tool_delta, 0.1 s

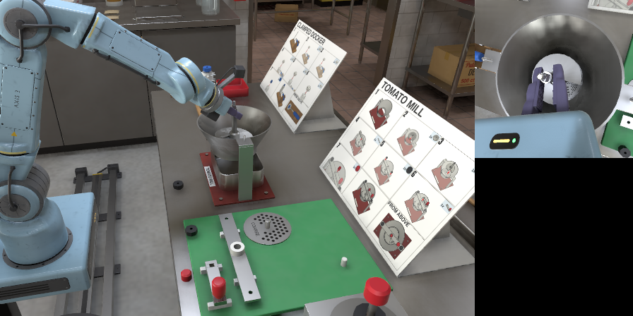R -1 469 964, 61 65 46, 60 0 -80, 13. Base. Camera 660, 0 53 85, 100 0 0

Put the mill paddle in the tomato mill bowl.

R496500503500500500494
